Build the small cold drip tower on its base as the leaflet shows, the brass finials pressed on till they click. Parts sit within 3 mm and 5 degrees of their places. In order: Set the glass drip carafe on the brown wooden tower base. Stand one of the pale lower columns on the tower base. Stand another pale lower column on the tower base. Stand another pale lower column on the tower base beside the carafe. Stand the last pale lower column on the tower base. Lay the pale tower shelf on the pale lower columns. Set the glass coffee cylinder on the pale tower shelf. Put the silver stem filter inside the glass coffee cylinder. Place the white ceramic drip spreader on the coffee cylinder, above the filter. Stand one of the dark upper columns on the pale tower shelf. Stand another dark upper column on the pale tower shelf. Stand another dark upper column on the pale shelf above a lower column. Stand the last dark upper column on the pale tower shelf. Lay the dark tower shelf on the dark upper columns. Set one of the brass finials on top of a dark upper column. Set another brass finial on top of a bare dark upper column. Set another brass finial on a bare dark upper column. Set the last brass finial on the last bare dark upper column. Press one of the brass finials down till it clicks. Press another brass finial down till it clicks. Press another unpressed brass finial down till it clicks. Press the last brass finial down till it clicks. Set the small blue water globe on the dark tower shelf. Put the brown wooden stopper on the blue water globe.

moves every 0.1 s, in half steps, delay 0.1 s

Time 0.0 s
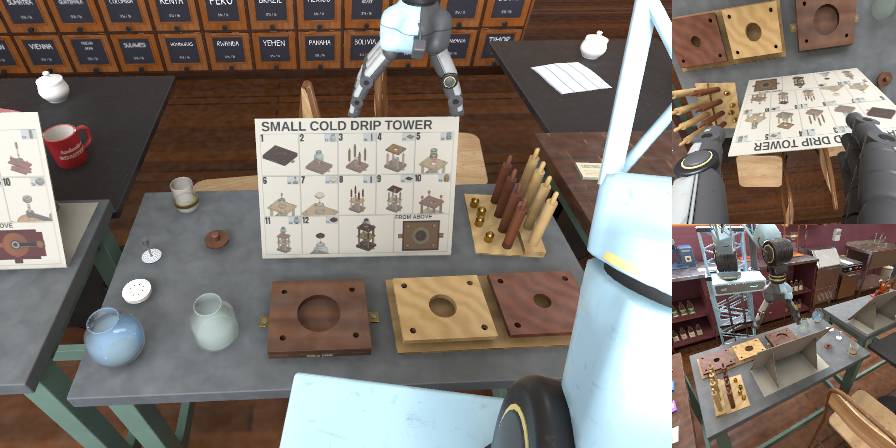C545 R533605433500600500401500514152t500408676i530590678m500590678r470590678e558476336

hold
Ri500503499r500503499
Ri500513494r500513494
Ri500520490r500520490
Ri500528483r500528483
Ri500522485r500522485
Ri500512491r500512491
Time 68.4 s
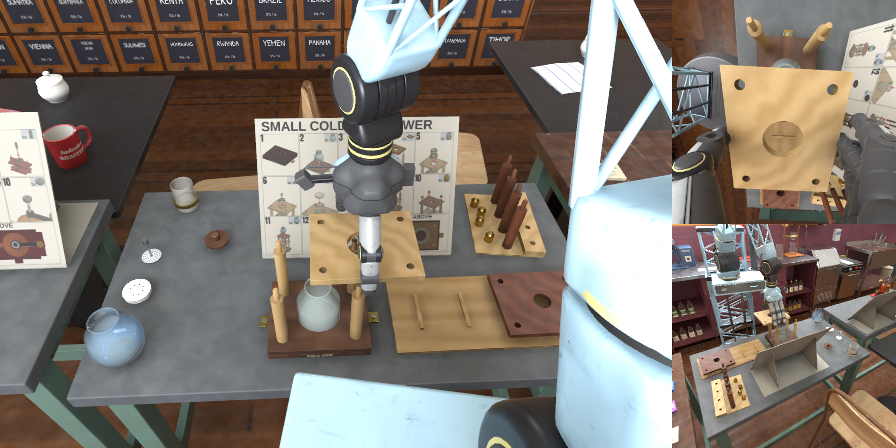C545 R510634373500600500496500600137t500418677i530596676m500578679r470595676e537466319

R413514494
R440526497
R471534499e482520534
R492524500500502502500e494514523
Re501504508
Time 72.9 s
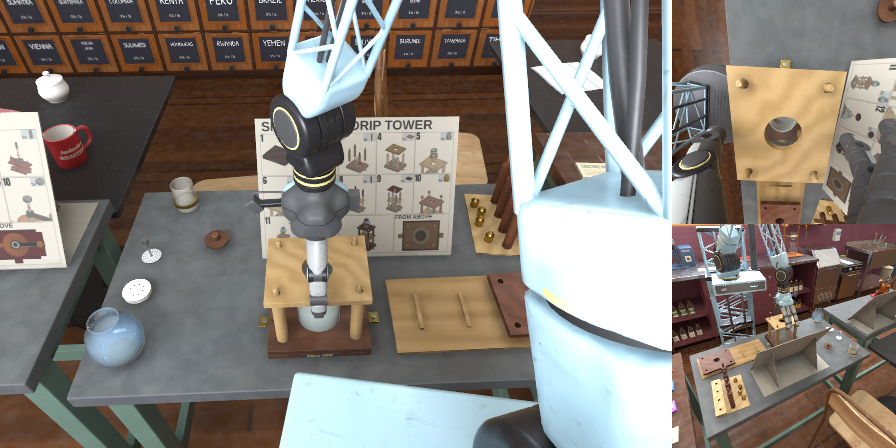C545 R493644373500600500497500600152t500410676i530622659m500588678r470622659e525472329

hold
hold
R500500500
hold
R496488501t500503500m500497500
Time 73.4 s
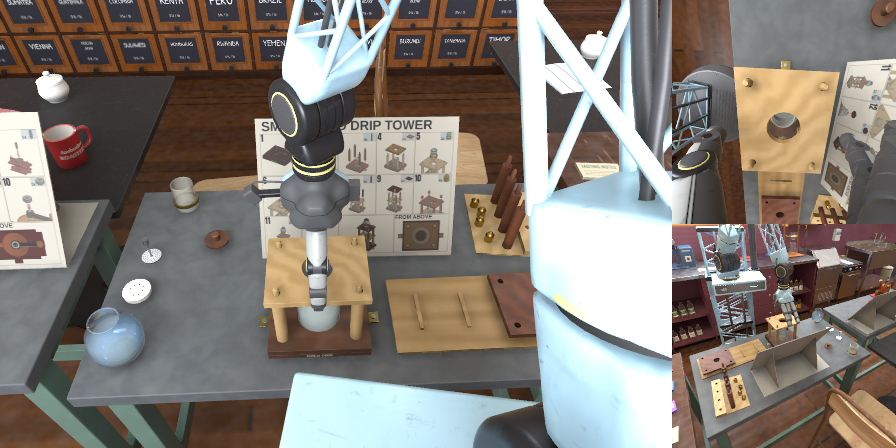C545 R493641373500600500497500600152t500410676i530625657m500588678r470624657e527470326

R487468507t500506500m500494500
R467460517t500509499m500491499
R439468530t500510499m500490499
R415486545500498500500t500509499m500490499
R406504550t500508500m500490500
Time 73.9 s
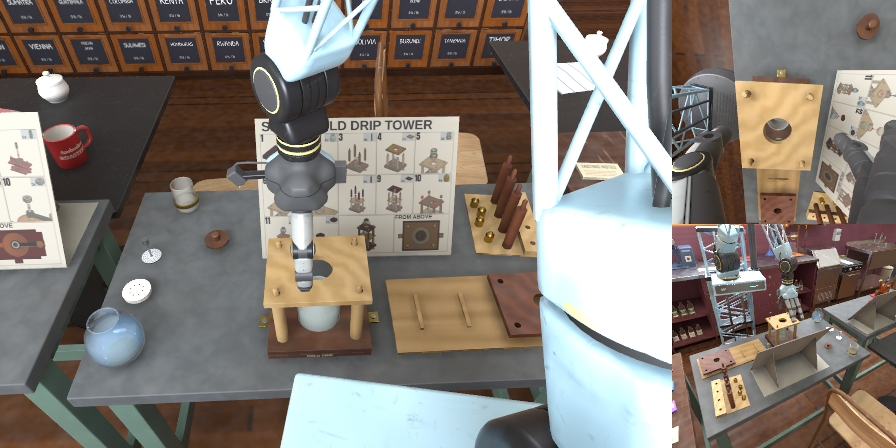C545 R486634376499600500497500600136t500419676i530625657m500578678r470624657e526469323

R406516550t500507500m500490500
R407522554t500506500m500489500
R409524558t500507500m500489500
R412526560t500507500m500489500
R416526563t500508500m500489500
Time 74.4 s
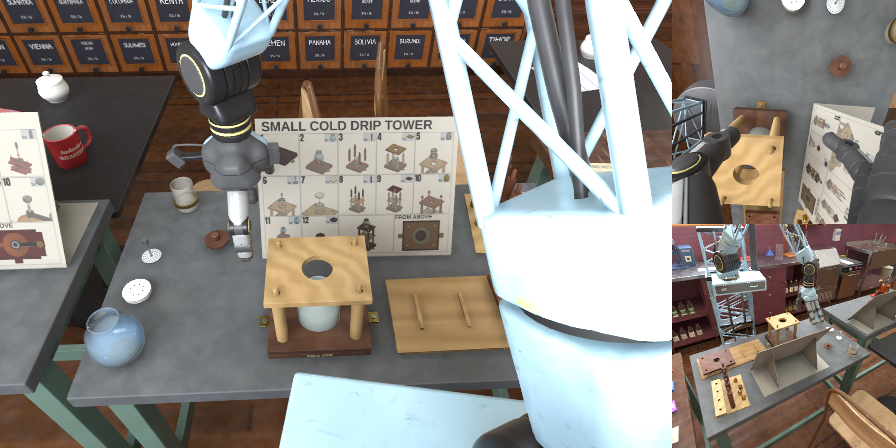C545 R461638391500600499496501600109t500429676i530625657m500562678r470624657e512480336

R419524568t500509500m500488500
R422524574t500509500m500488500
R425524577502498502500t500509500m500495500e461566550
R430524581t500509500m500495500e465570549
R434524584t500509500m500497500e464572548
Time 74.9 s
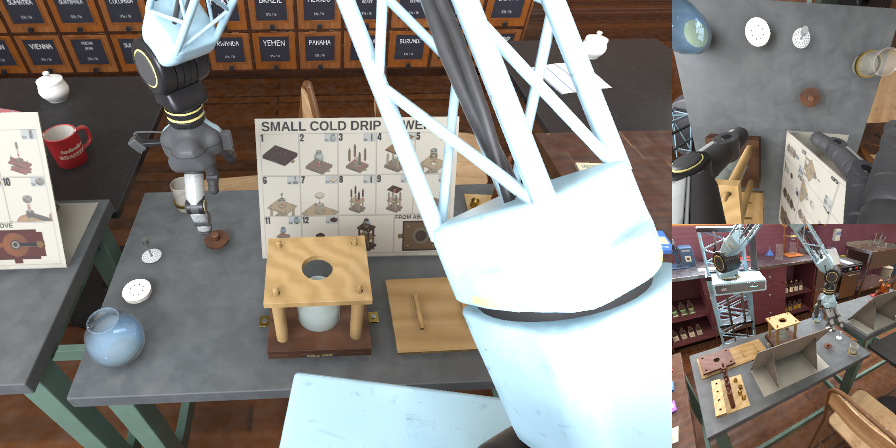C545 R437645412500600499495501600081t500442676i530625657m500546678r470624657e497501352

R439524587t500509500m500497500e464578546
R442524588t500510500m500498500
R446524592t500506499i500499501m500488498r500498501
R449524593t500500499i500500499m500499500r500501500
R454526590t500502500
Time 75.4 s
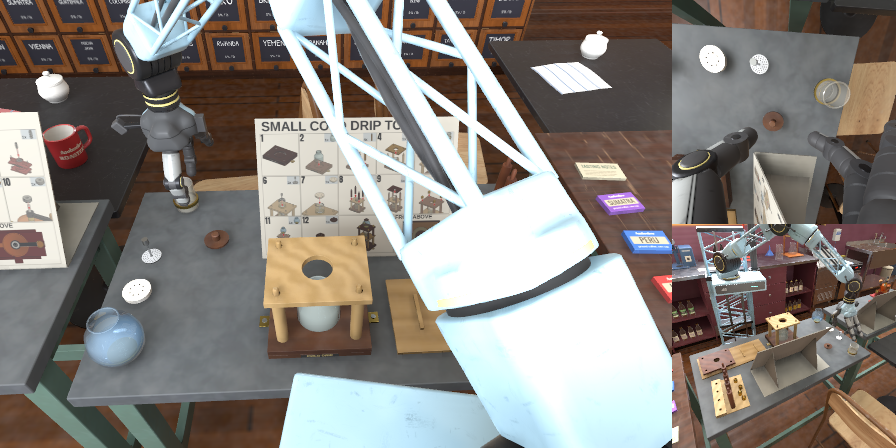C545 R422651433500600499495501600065t500453676i530625657m500541678r470624658e489519362

R460532581
R466534570i500503497
R476542547i500503497
R487544527t500501500i500503497
R496528511
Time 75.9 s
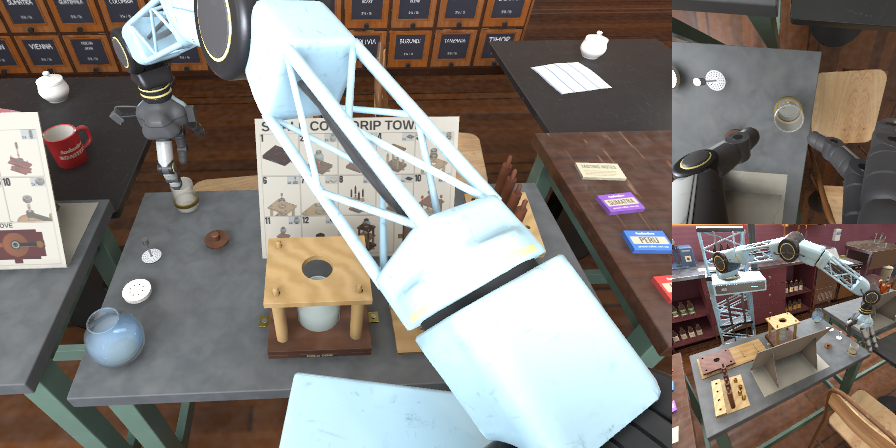C545 R412661453500600499495501600064t500455676i530620661m500542678r470625657e480550371

Ri500503497
R500498500i500506495
hold
R500502500i500505496
R496516499i500503497
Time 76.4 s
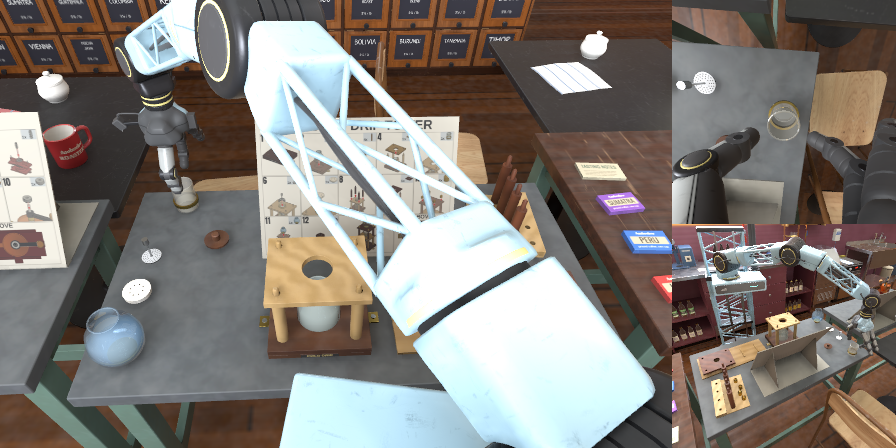C545 R412664454500600500495500600064t500455676i530623659m500542678r470625657e480551371

R491532498
R493542497
R498540498
R500522500
hold
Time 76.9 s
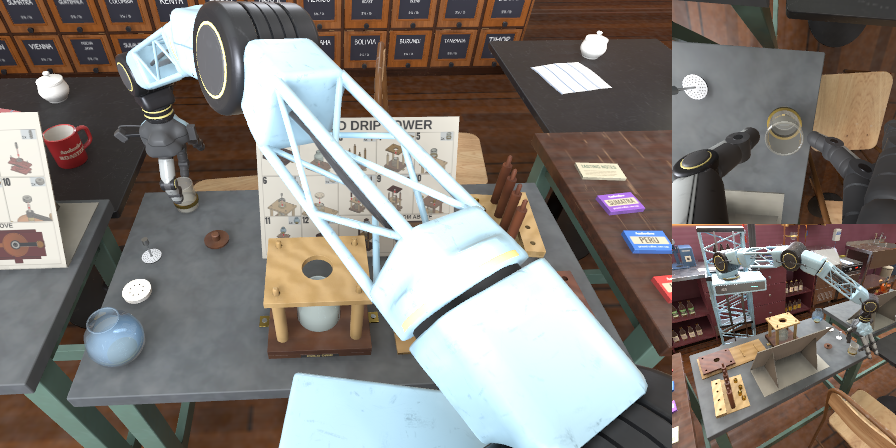C545 R410672454500600500495500600064t500455676i530625657m500542678r470625657e478557371

hold
R502500500
hold
hold
Rt500504500m500497500
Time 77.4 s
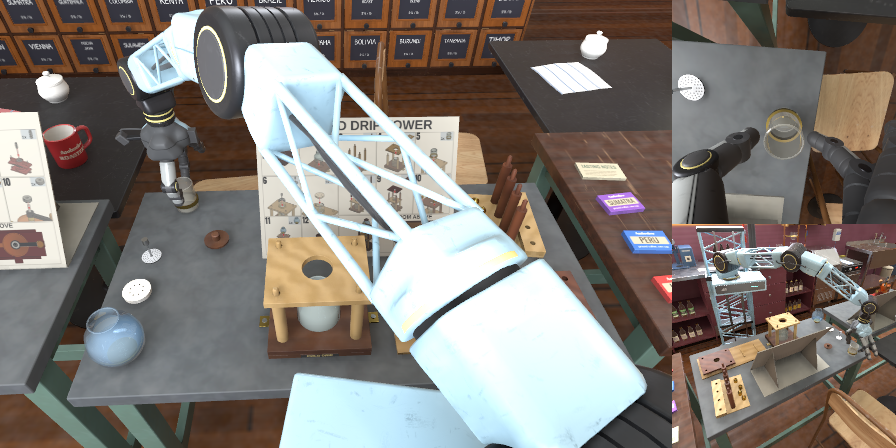C545 R410673454500600500495500600064t500455676i530625657m500542678r470625657e478558372

Rt500505500m500495500
Rt500505500
Rt500505500m500495500
Rt500505500m500495500
Rt500505500m500495500
Rt500505500m500495500
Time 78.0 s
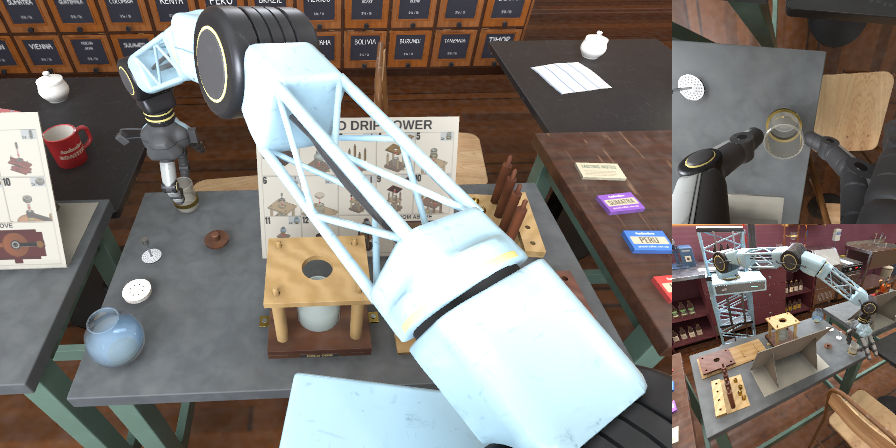C545 R410673454500600500495500600052t500461676i530625657m500536678r470625657e478558372

Rt500502500m500501500
Rt500506499i500498502m500490498r500498502
Rt500513496i500493506m500480494r500493506
Rt500518495m500472491r500493506
Ri500492506r500492506
R502484498t500518495i500492506m500473491r500492506
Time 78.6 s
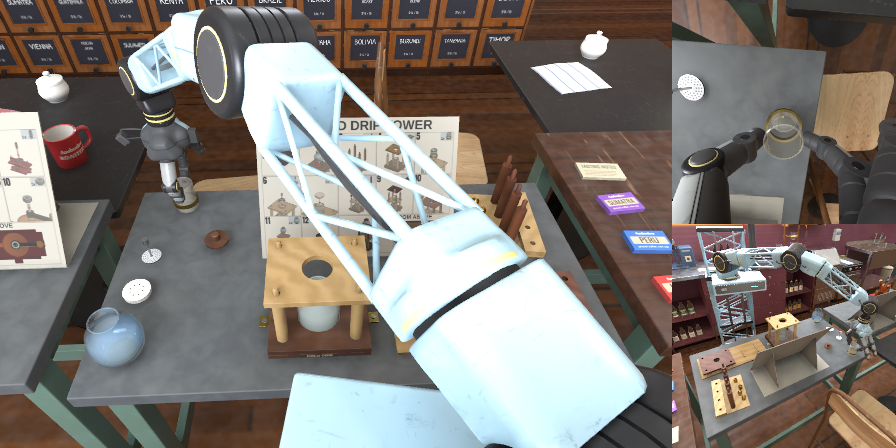C545 R410673454500600500495500600045t500465676i530620661m500533678r470620661e478558372

R503458495i500492506r500492506
R511438482i500492505r500492505e522434496
R521428459i500492505r500492505e531402490
R530430443i500492505r500492505e537384479
R536438430i500492505r500492505e535384471
